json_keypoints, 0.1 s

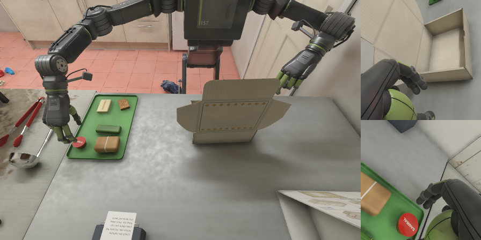R 595 -528 86, 0 0 -100, 100 6 0, 60, tips 15 9 125, 24 84 125, 7 84 125, -10 41 66, -22 39 60. L 454 214 174, 3 -1 -100, -57 82 -2, 36, tips 15 -21 125, 24 -72 125, 6 -72 125, -10 -40 66, -21 -39 59. Base. Camera 952 -154 588, -63 0 -77, -1 100 1
{"right": {"points": [594.6, -527.4, 205.7, 555.2, -530.5, 85.6, 634.6, -525.4, 85.8], "thumb": [15.1, 9.3, 124.6], "index": [23.6, 83.8, 125.4], "middle": [6.5, 83.9, 125.5], "ring": [-10.3, 40.6, 65.6], "little": [-21.8, 38.6, 59.9]}, "left": {"points": [450.5, 215.2, 294.2, 438.6, 237.3, 173.6, 470.1, 191.4, 175.0], "thumb": [14.9, -21.4, 124.8], "index": [23.6, -71.8, 125.3], "middle": [6.1, -72.3, 125.1], "ring": [-9.9, -40.4, 65.9], "little": [-21.1, -39.3, 59.3]}, "base": [0.0, 0.0, 0.000]}

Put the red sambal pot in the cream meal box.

{"right": {"points": [596.5, -534.4, 184.3, 557.7, -538.5, 64.1, 636.9, -533.0, 64.6], "thumb": [15.2, 9.4, 124.6], "index": [23.6, 83.9, 125.4], "middle": [6.5, 84.1, 125.5], "ring": [-10.3, 40.5, 65.6], "little": [-21.3, 39.2, 59.6]}, "left": {"points": [450.3, 215.7, 294.3, 438.4, 237.5, 173.6, 469.8, 191.8, 175.0], "thumb": [14.8, -21.5, 124.8], "index": [23.8, -72.0, 125.5], "middle": [6.1, -72.2, 125.2], "ring": [-9.9, -40.4, 65.7], "little": [-20.8, -39.3, 59.4]}, "base": [-0.1, 0.0, 0.000]}
